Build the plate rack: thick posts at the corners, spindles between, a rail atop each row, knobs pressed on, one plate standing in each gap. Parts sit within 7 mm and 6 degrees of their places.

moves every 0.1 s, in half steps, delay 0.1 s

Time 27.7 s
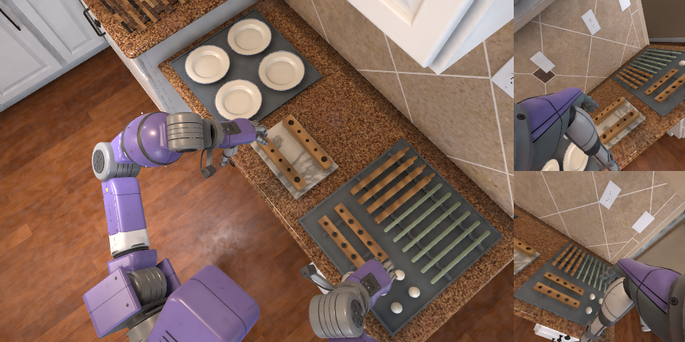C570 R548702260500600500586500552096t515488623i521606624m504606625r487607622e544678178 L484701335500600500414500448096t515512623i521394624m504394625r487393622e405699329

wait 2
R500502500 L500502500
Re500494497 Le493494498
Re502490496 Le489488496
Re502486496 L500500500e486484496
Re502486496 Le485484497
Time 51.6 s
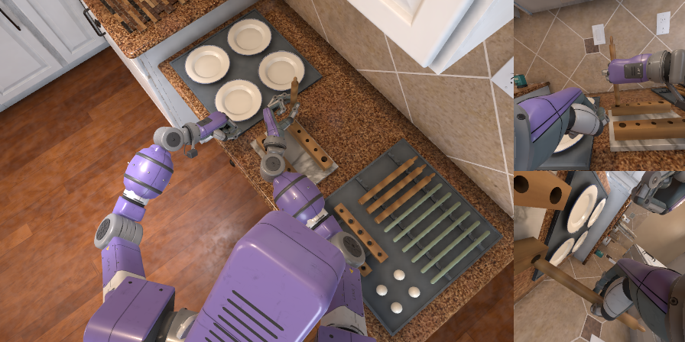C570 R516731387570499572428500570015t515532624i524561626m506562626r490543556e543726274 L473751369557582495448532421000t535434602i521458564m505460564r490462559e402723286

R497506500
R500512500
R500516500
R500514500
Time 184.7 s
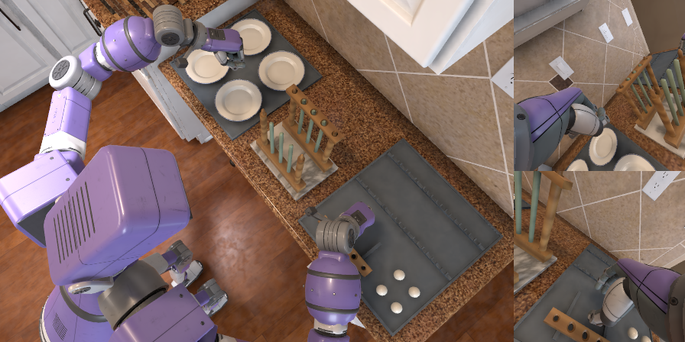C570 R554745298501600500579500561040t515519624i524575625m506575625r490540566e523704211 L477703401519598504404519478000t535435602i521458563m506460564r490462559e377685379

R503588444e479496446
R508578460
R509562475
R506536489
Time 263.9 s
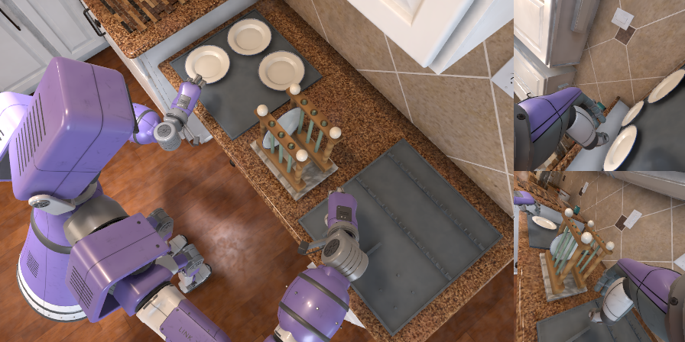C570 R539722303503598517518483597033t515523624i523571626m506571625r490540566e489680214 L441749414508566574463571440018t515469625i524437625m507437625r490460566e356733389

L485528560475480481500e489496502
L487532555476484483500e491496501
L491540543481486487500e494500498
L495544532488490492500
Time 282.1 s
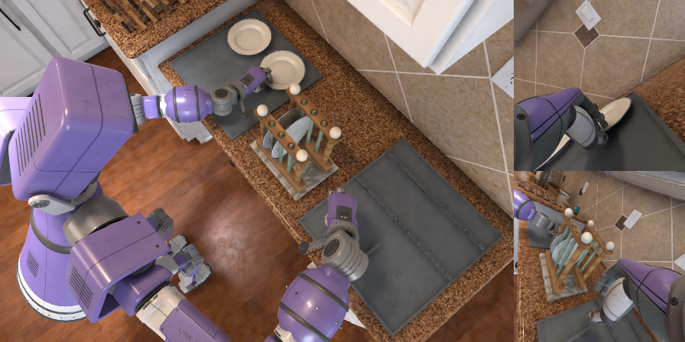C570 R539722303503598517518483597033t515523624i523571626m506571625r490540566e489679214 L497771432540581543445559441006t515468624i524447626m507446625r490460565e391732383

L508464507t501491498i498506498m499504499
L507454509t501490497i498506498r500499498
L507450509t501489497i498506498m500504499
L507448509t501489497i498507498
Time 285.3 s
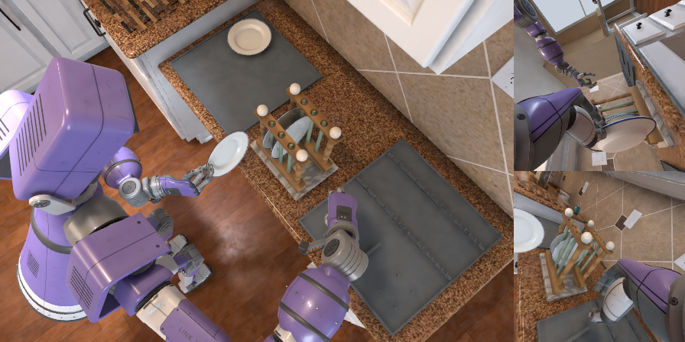C570 R539722303503598517518483597033t515523624i523571626m506571625r490540566e489680214 L456741336567514573426526562000t514463623i524452625m506448625r490458558e358744376

L550496424531518509500t509463479i493521488m498521485e571514468
L547494428531516509500e569510467
L538496439525514507500t509461478i493522488m498522485r499499499e558504474
L529496455520512505500
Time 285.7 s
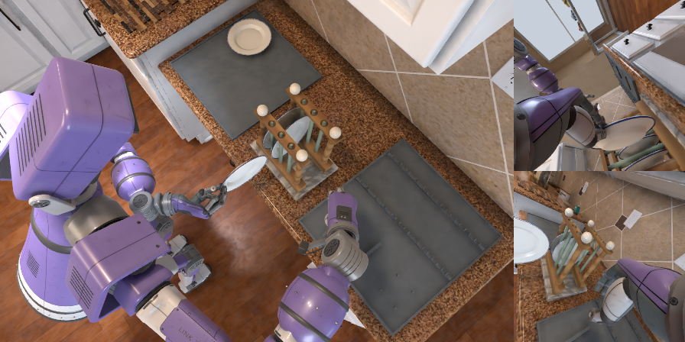C570 R539722303503598517518483597033t515523624i523571626m506571625r490540566e489680214 L466739320574503567433506574000t514462623i523452625m506449625r490458558e373748368

L514498478t510460476i493523487m498522484
L505498493t510459475i492524486m498523484r500500499
hold
Lt510458474m498523483
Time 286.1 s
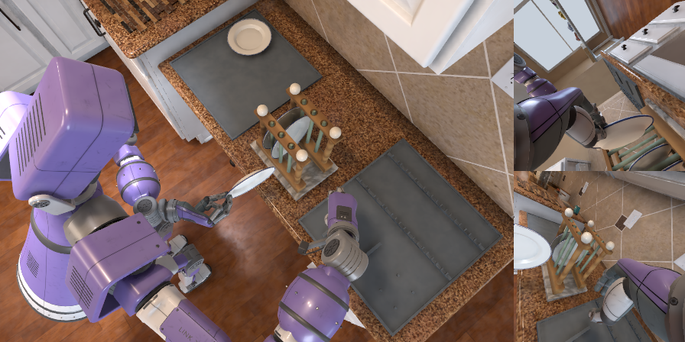C570 R539722303503598517518483597033t515523624i523571626m506571625r490540566e489680214 L469739315577500564436500577000t514463623i524452625m506449625r489457556e379748365

hold
L507498505497496497500
L514496509492490493500
L522496514489486490500
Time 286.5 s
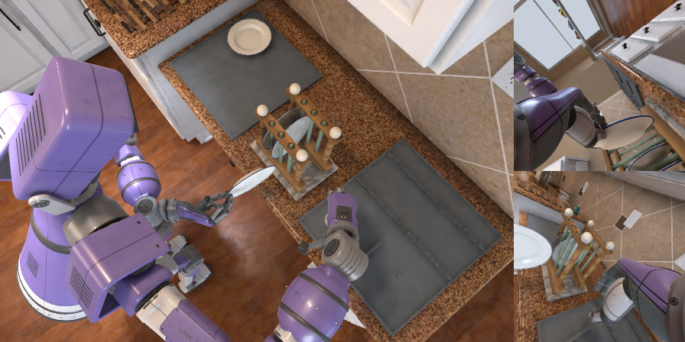C570 R539722303503598517518483597033t515523624i523571626m506571625r490540566e489680214 L470739316576500565435503576000t514463623i524452625m506449625r490457556e379748365

L531494521488484487500
L539496527491488490500
L541498529
L536498525e522488516
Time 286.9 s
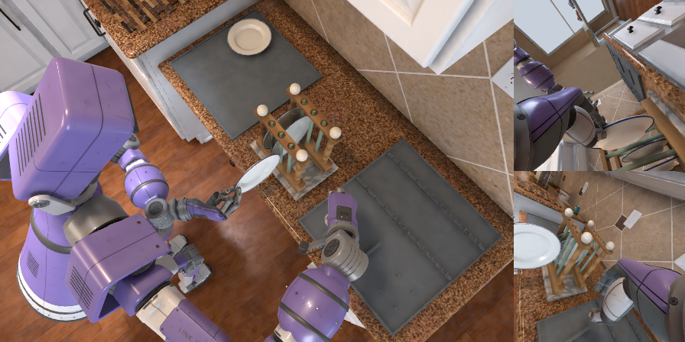C570 R539722303503598517518483597033t515523624i523571626m506571625r490540566e489680214 L477738321569501572428513569000t514463623i524452625m506449625r490457556e381749361

L526500518
L513500511
hold
hold
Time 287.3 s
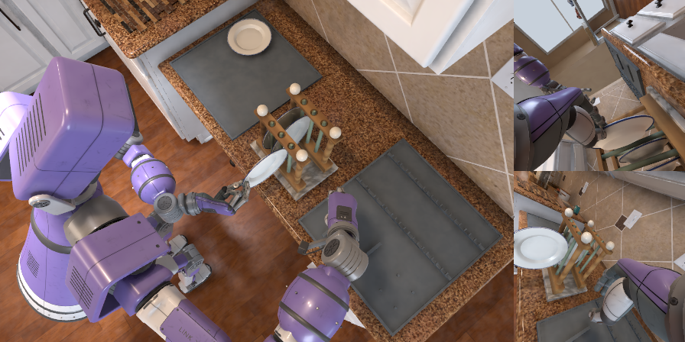C570 R539722303503598517518483597033t515523624i523571626m506571625r490540566e489680214 L481738324569501572428513569000t514463623i524452625m506449625r490457556e384747364

hold
hold
L509494503498500506500
L519490507494502511500
L533484514492502512500i491525485
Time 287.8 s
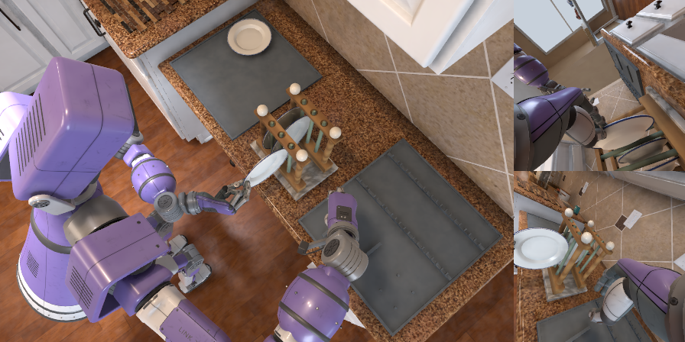C570 R539722303503598517518483597033t515523624i523571626m506571625r490540566e489680214 L483737325569503572428512569000t514463623i524452625m506449625r490457556e385747364

L545486522492502512500
L554490532495500507500
L559496538499498502500e533480514
L556502541500496500500e531480513
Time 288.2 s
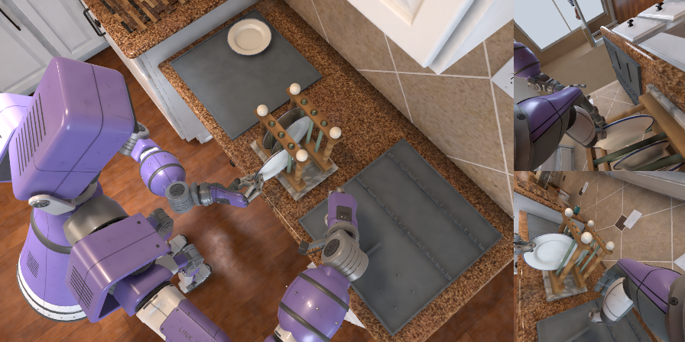C570 R539722303503598517518483597033t515523624i523571626m506571625r490540566e489680214 L492735330569511571428510569000t514463623i524452625m506449625r490457556e391744365

L551504537500496500500
L547506534500496500500
L543508528500494500500
L538512524502488501500
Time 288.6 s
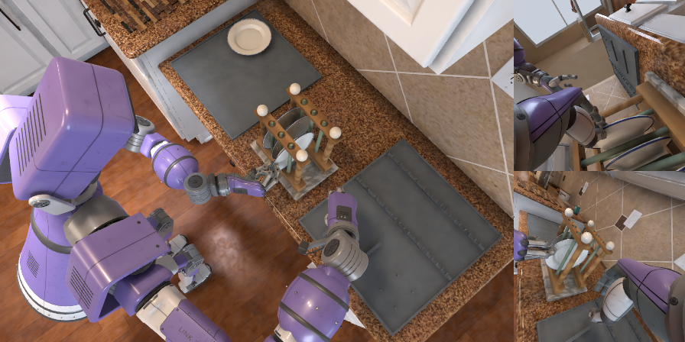C570 R539722303503598517518483597033t515523624i523571626m506571625r490540566e489680214 L503737338567512573426510566000t514463623i524452625m506449625r490457556e397741367

L533512520502484501500
L522516514502484501500
L512516508502490501500
L505514504
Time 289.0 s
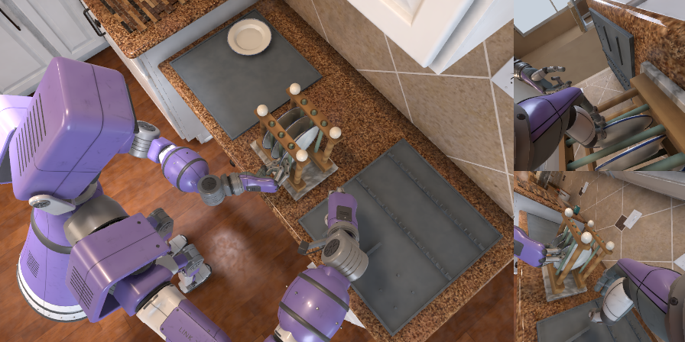C570 R539722303503598517518483597033t515523624i523571626m506571625r490540566e489680214 L509740342559512580419509558000t514463623i524452625m506449625r490457556e401740362

L501510503
L500508500
hold
hold
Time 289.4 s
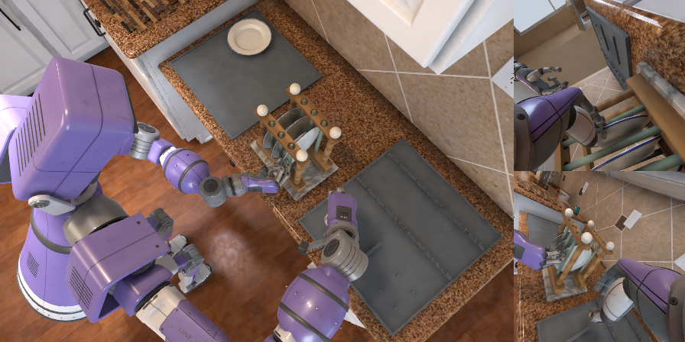C570 R539722303503598517518483597033t515523624i523571626m506571625r490540566e489680214 L509741342558511581419508558000t514463623i524452625m506449625r490457556e401741361

hold
Lt506477490i495513494m499512493
Lt501500500i500501500m500501500
Lt500501500i499499500m500499500
Lt500501500i497498500m500498500
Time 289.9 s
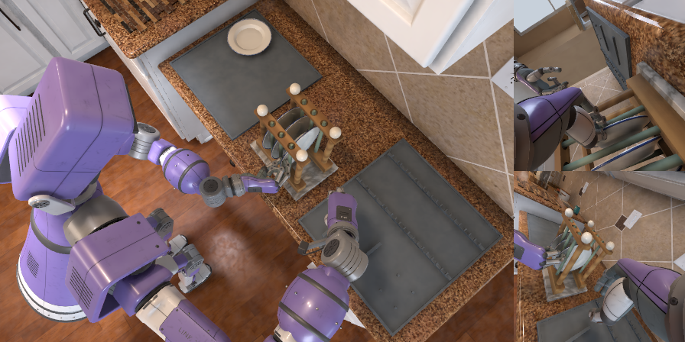C570 R539722303503598517518483597033t515523624i523571626m506571625r490540566e489680214 L509741342558511581419508558000t514465624i526452625m506449625r490457556e401741361

Li500496501m500497500
Lt501500499i501495501m500497500
Lt501503499i501485500m500492500r500501504
Lt502504500i501484500m500490501r500502506
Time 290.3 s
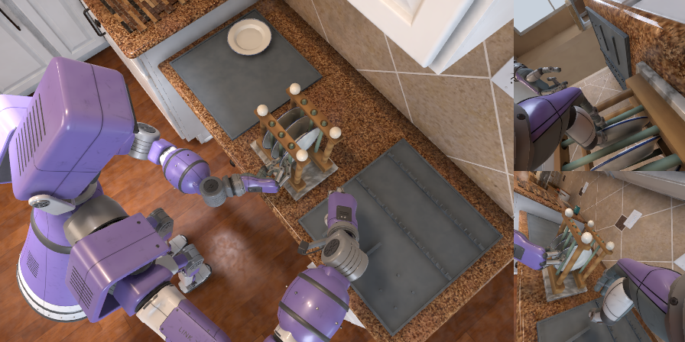C570 R539722303503598517518483597033t515523624i523571626m506571625r490540566e489680214 L509742342558511581419508557003t514467624i524451625m506446624r490457556e401741361

Lt501503501i501484499r501503507
Lt501499501i500489499m500496501r500501505
Li499499500m501497501r500500504
Lt500497500i499504500
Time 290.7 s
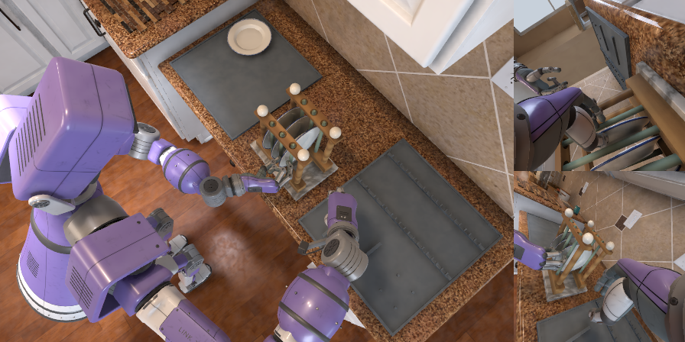C570 R539722303503598517518483597033t515523624i523571626m506571625r490540566e489680214 L509742342558511581419508558018t515470624i524434624m506440624r490460564e401741361

Li500505501
Lm500497502
Lm500497502
L497500497
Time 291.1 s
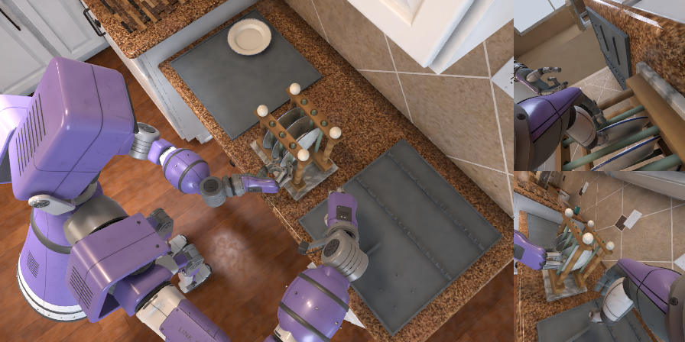C570 R539722303503598517518483597033t515523624i523571626m506571625r490540566e489680214 L509742342558511581419508558013t515468624i524439625m506440625r490459566e401741361

L489500488e499500497
L479500476498498499500e494506494
L469500468m500501499
L457500483495496496500t500502500i500498500m500499499
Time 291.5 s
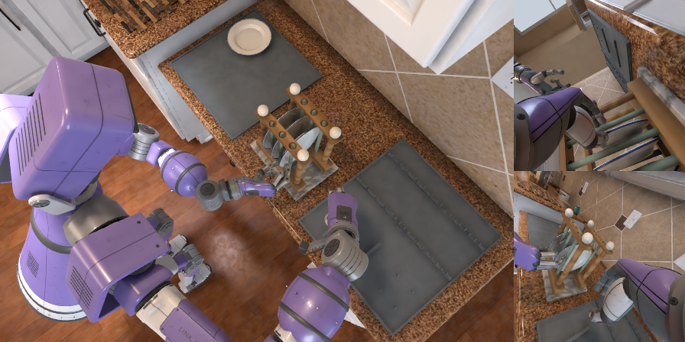C570 R539722303503598517518483597033t515523624i523571626m506571625r490540566e489679214 L506742339558512581418509557015t515468624i524439625m506437626r490459566e401741360

L444496514488492492500m500499499
L434496549481486489500m500499500
L429494568478482486500e434514532
L425496580476480483500e428510536
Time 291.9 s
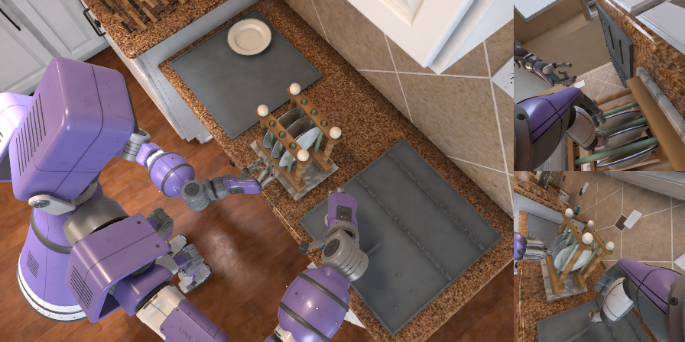C570 R539722303503598517518482597033t515523624i523571626m506571625r490540566e489680214 L494741344553517583415520550018t515470624i524437625m506436625r490459566e392745361

L426494582476482483500e424508535
L424496581474482484500e421504531
L425494580474480484500e424498528
L424494581474480482500e425494526
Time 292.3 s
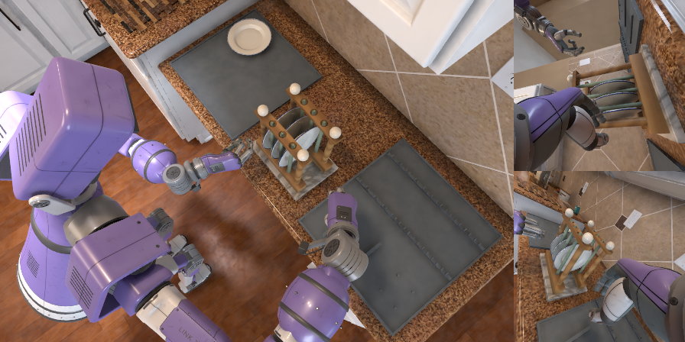C570 R539722303503598517518482597033t515523624i523571626m506571625r490540566e489680214 L477740361544527585413538533018t515470624i524437625m506436625r490459566e376747369

L427494580476480483500e425490526
L426494582476480483500e423484526
L427494580476480485500e426480524
L426496582476480485500e427474527
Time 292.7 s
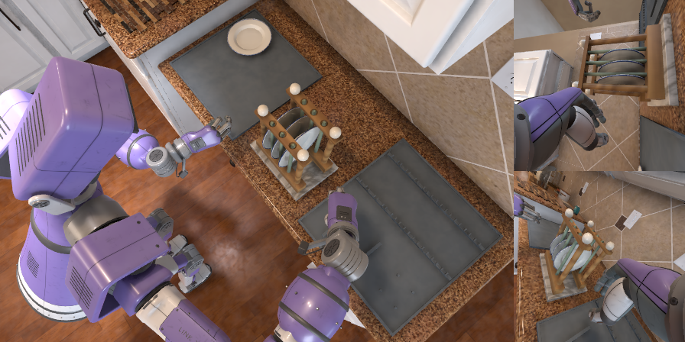C570 R539722303503598517518482597033t515523624i523571626m506571625r490540566e489679214 L461739378536538585416552513018t515470624i524437625m506436625r490459566e359744375

L431496582476480485500
L444498586474480482500
L465504587474482482500
L489512592476480485500e486480521
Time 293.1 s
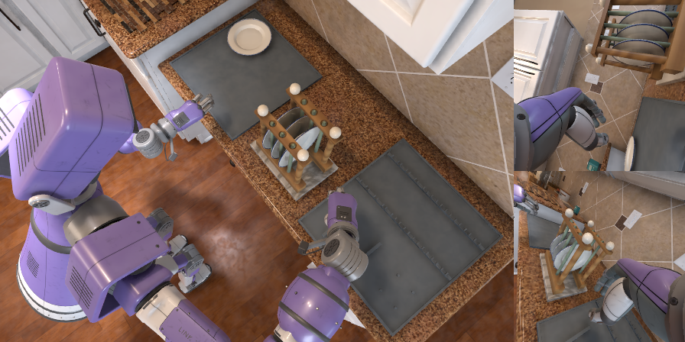C570 R539722303503598517518482597033t515523624i523571626m506571625r490540566e489680214 L448739395530550581422562490018t515470624i524437625m506437625r490459566e345738380

L514520598476480485500e515490518
L532522602474480484500e533498514
L539526601474482484500e543504511
L541524599474482482500e550504509
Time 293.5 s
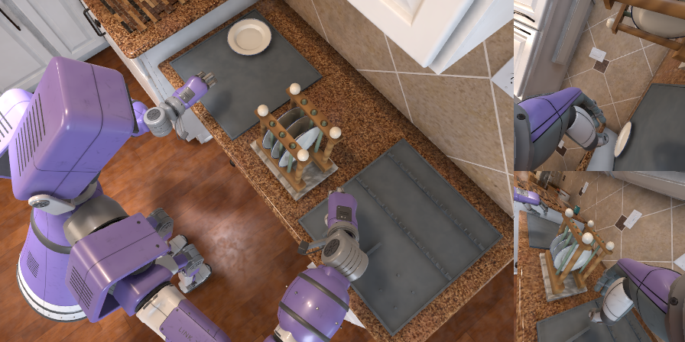C570 R539722303503598517518483597033t515523624i523571626m506571625r490540566e489679214 L451744416526562574433567468018t515470624i524437625m506436625r490459566e346736384

L541526599474482482500e554504509
L540526601476482485500e561502509
L541528599476482485500e565498508
L541526599474482484500e571494510
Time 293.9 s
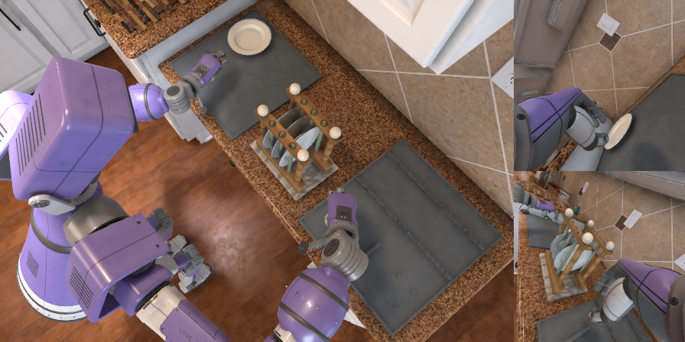C570 R539722303503598517518483597033t515523624i523571626m506571625r490540566e489680214 L459750438524572565447566447018t515470624i524437625m506436625r490459566e357736386

L541526599474482484500e575488510
L538532590478484486500e574486507
L532538571483488488500
L523544549490492492500
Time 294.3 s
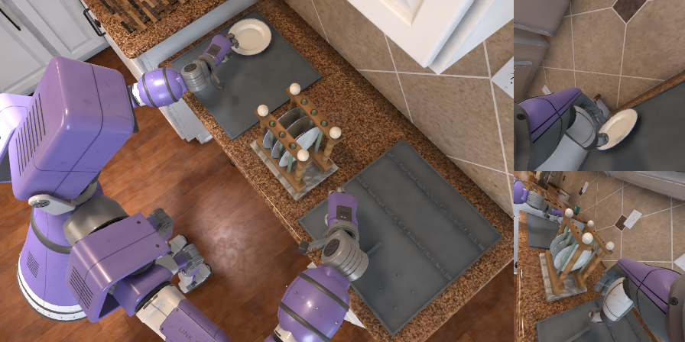C570 R539722303503598517518483597033t515523624i523571626m506571625r490540566e489679214 L467757457525580555462560430018t515470624i524437625m506436625r490459566e372734388

L513542524
L506530506
L502514501500502500500
hold
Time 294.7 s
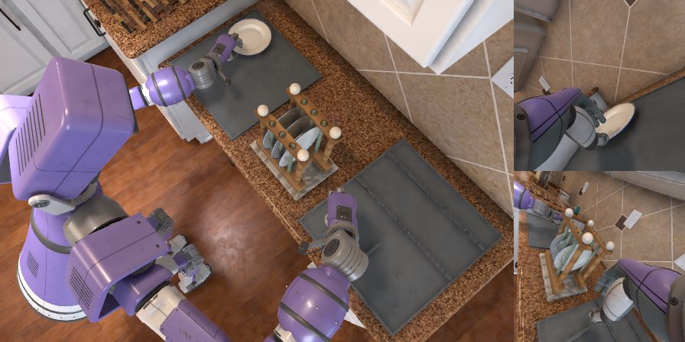C570 R539722303503598517518483597033t515523624i523571626m506571625r490540566e489679214 L469764462526581553465559427018t515470624i524437625m506436625r490459566e379733387

hold
hold
L502508501
L503514503
L504522508
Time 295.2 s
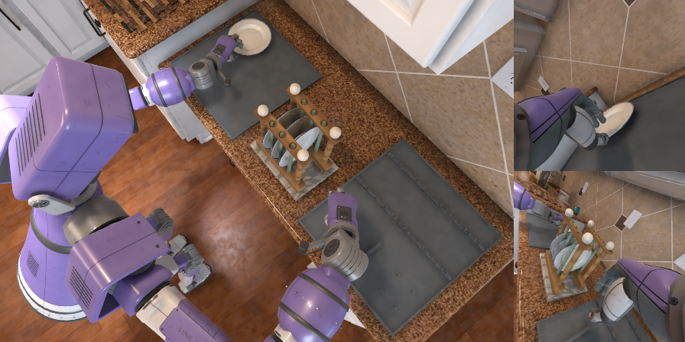C570 R539722303503598517518483597033t515523624i523571626m506571625r490540566e489679214 L469765462526581553464559427018t515470624i524437625m506436625r490459566e379734387

L506528513500498500500
L509526518
L510516520
L507506517
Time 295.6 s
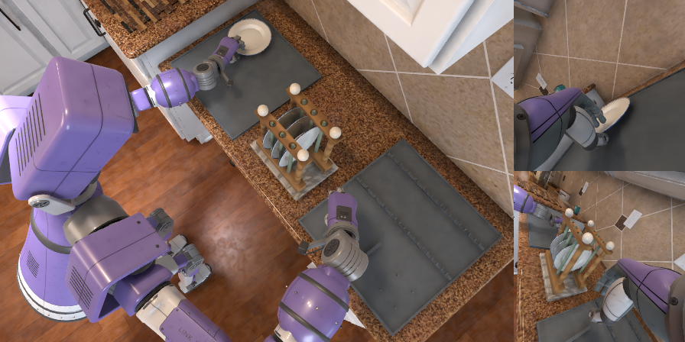C570 R539722303503598517518483597033t515523624i523571626m506571625r490540566e489679214 L471770465525581553465559427018t515470624i524437625m506436625r490459566e384733386

L505502510
L502502507
hold
hold
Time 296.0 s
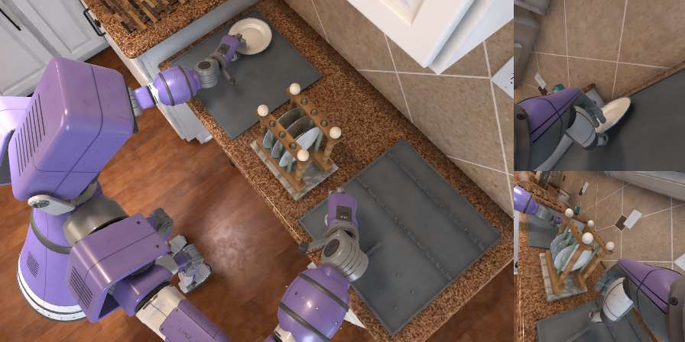C570 R539722303503598517518483597033t515523624i523571626m506571625r490540566e489679214 L472771467525581553465559427017t515469624i524437625m506436625r490459566e387731386

L500502500t500499501i500503500m500503500
Lt500496500i500505500m500505500
Lt500501500i500505500m500505500
Li500505500m500505500
Li500505500m500505500
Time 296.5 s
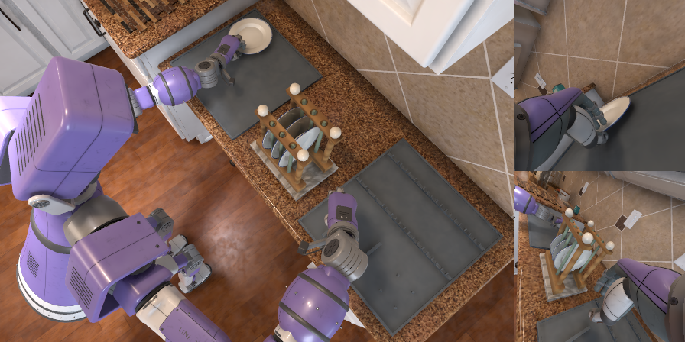C570 R539722303503598517518483597033t515523624i523571626m506571625r490540566e489679214 L472771467525581553465559427010t515467624i524442625m506441625r490459566e387731386

Li500505500m500506500
Li500503500m500501500
Lt501493498i499503498m499503497
L500502500t501491498i499504498m499504497r500500499
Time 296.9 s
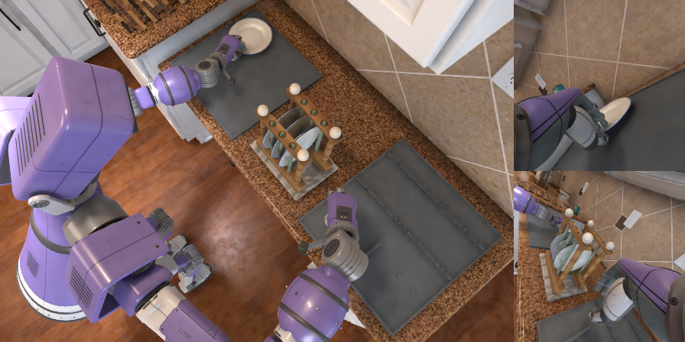C570 R539722303503598517518483597033t515523624i523571626m506571625r490540566e489679214 L472771467526581553465559427009t515469624i524446626m506444626r490459566e387731386

L501492503r500500498
L502480505t500492499i499504499m500505499
L503464510t500491498i499504499r500500498
L503454510t500490497i499505498m500505498
L505450510t501489497i498506498m500505498
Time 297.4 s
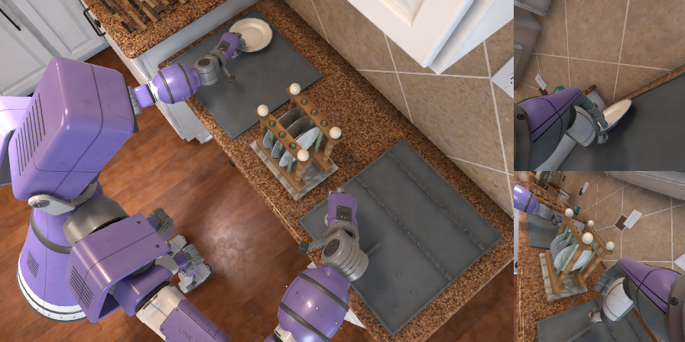C570 R539722303503598517518483597033t515523624i523571626m506571625r490540566e489679214 L472767468525581553465559427004t515466624i524447625m506446625r490459564e387731387

L507448511t501489497i498507498m500505498r500500499e495480521
L507444511t501489497m499506498
L505438510t501488496i499508497m499506497
L504432508t501486496m499507497
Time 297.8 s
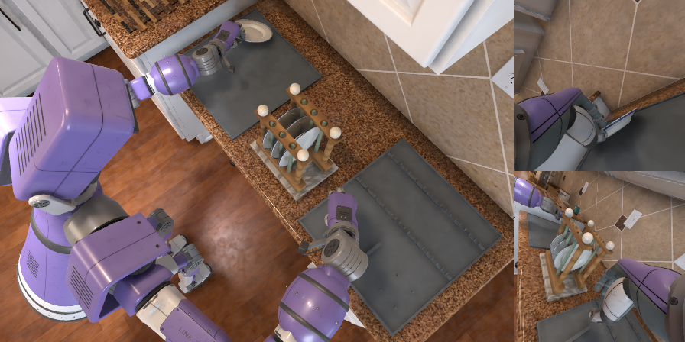C570 R539722303503598517518483597033t515523624i523571626m506571625r490540566e489680214 L473756470525581553465559427001t515464623i523448625m506448625r490459562e386727391

L498436499503502503500t501485495i498509496m500508496r500499499
L486448474509506505500
L471468445514512507500t502483494i497510496m499510495
L459486419520514509500
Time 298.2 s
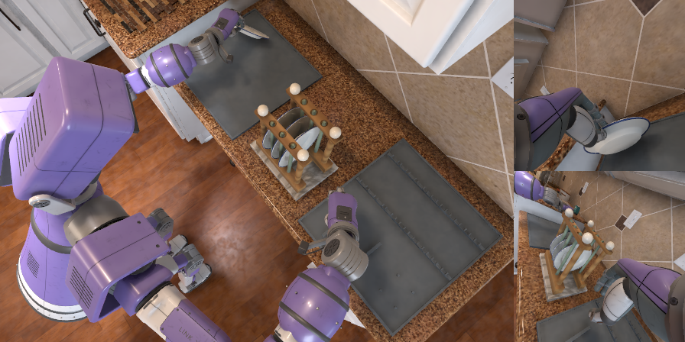C570 R539722303503598517518483597033t515523624i523571626m506571625r490540566e489680214 L472743469525580555462560429000t514463623i524449625m507448625r490459561e382725394

L451492406524516511500t503482493m498512494r500500499e406528490
L447498398526518511500t503481492i497511495m499513493e404520489
L446500396526518511500e405514486
L446500396526518511500t503479491i496512494m498514492e413510482
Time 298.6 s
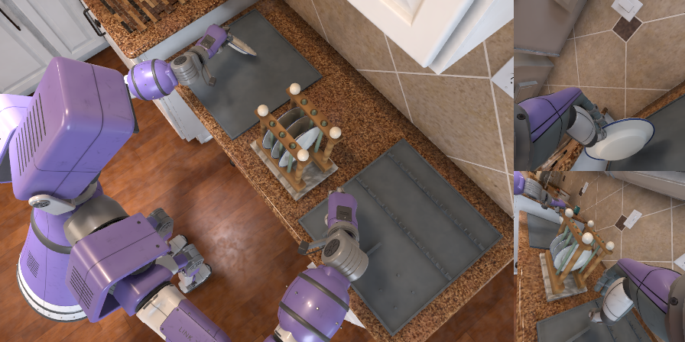C570 R539722303503598517518482597033t515523624i523571626m506571625r490540566e489680214 L463740451526572564450567445000t514462623i524449625m507448626r490458561e364731392

L447498398526518511500e419504484
L446500396526518511500t503477490i496513494m496515491r500500499e421498483
L448500395526518511500
L456500395528518512500t505475489i497515493
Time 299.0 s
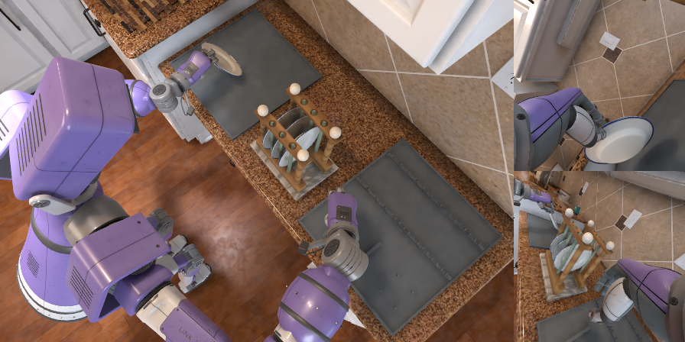C570 R539722303503598517518483597033t515523624i523571626m506571625r490540566e489680214 L451740430530562573439571465000t514462623i522448625m505448626r490458560e346732389

L465502394527518514500i497516493m497516490
L476506388525518513500t504473488m496516490e468508476
L487506387526518511500t505472487i500517492m497516490r500500499e484514473
L496508386526518511500t505470486i494514493m499517489e494524468
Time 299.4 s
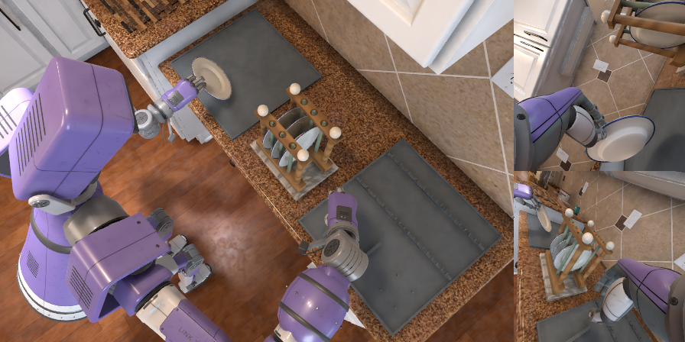C570 R539722303503598517518483597033t515523624i523571626m506571625r490540566e489680214 L444740407534551579429569487000t514462623i526450625m506448626r490458559e336732384

L498508387526518511500t506469485m499518488e498528465
L498510387526518511500t507469484i497516492e501528462
L498508385526518511500t507469484i500519491m499519488r500499499e501528460
L500508386526520511500t506468484i499520490m499519488e504528459
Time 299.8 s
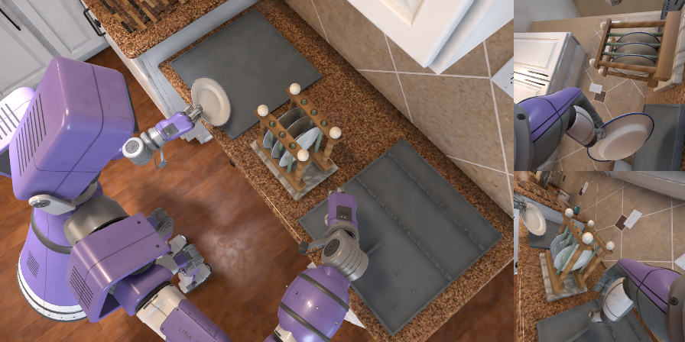C570 R539722303503598517518483597033t515523624i523571626m506571625r490540566e489680214 L443741383541539583423563509000t514461623i519448625m505448626r490459559e335737377

L502508388526520511500t505467483i495518491m499520487e508528458
L510506393526518511500t505466482m498520486e515528459
L520504401526518511500t505465481m498521486e525528460
L531502411526518511500t506465480i494519490m498521485e535528466
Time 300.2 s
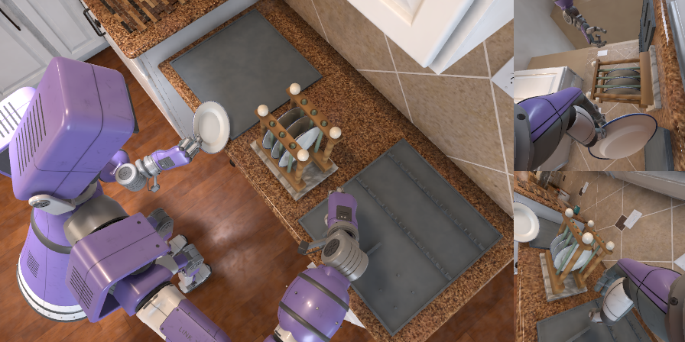C570 R539722303503598517518483597033t515523624i523571626m506571625r490540566e489679214 L444742360549527583421553530000t515462623i524449625m506448626r490458558e337743368

L540500417528520512500t506464479m497522484r500500499
L548496424526518511500
L550494424526518511500t506463478i494521488m497523483
L550496424526520511500e558520474
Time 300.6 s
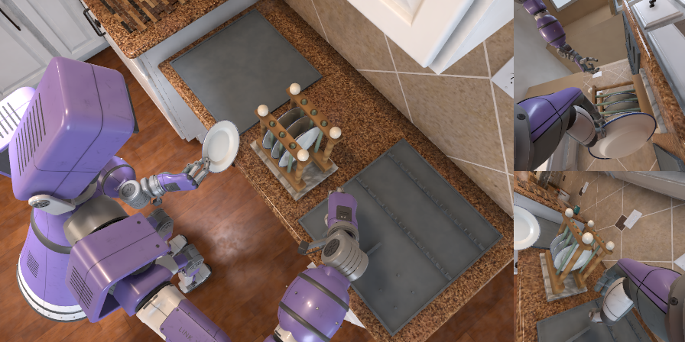C570 R539722303503598517518483597033t515523624i523571626m506571625r490540566e489680214 L452741342558516580422538549000t515461623i523449625m507448626r490458557e345749360

L550496424526520511500t506461477i494522488m497524483e561516477
L552494425525520513500t507461476m497524482e563514473
L549494426525518513500t507460475m497525482r500499499e561510473
L550496424526518511500e564506474
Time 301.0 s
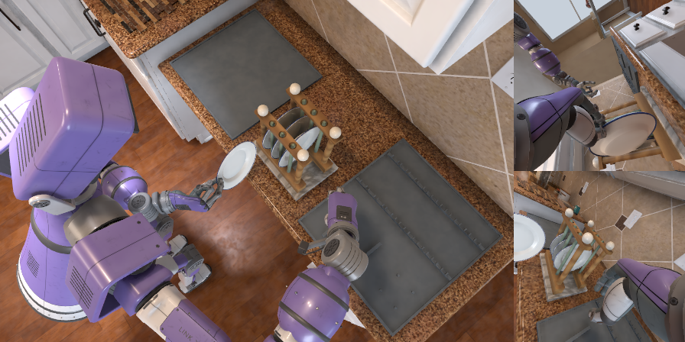C570 R539722303503598517518483597033t515523624i523571626m506571625r490540566e489680214 L463740326567507574427521565000t515461623i524449625m507448626r490458557e358753354

L548496430524518511500e564502476
L540496442520516509500e554500481
L527496459514512507500
L514498479
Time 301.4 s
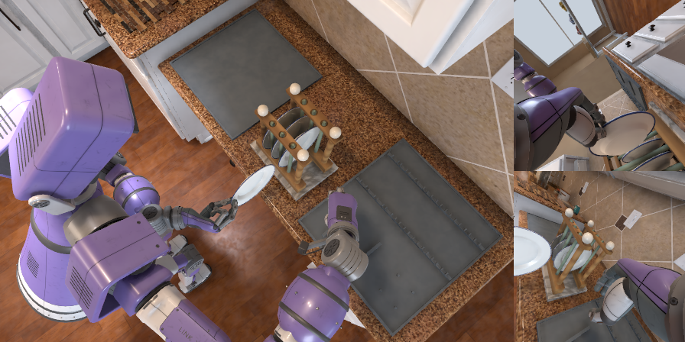C570 R539722303503598517518483597033t515523624i523571626m506571625r490540566e489679214 L474739310575501566434503575000t515461623i524449625m506448626r490457556e371754348

L505500493
hold
hold
L506494506501502498500
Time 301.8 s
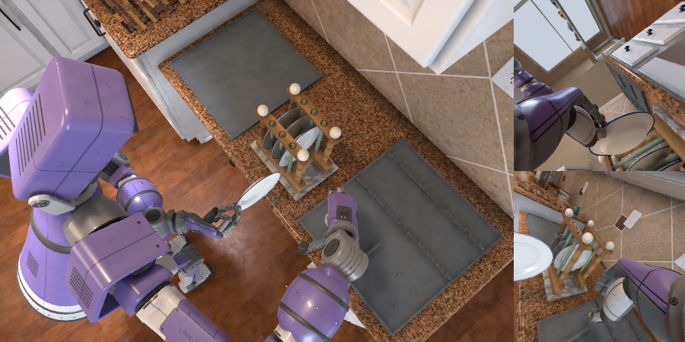C570 R539722303503598517518483597033t515523624i523571626m506571625r490540566e489679214 L476739307577500564436500577000t515461623i524449625m506448626r490457556e373754347

L517490512501504498500
L527488520501504498500
L536490525501504498500
L539494529
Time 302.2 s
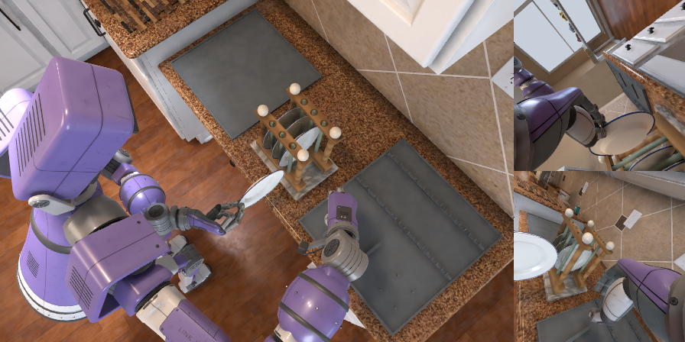C570 R539722303503598517518483597033t515523624i523571626m506571625r490540566e489679214 L479737310578500562438501578000t515461623i524449625m506448626r490457556e375753350

L541496529m497525481
L531498521
L520500516
L510500508
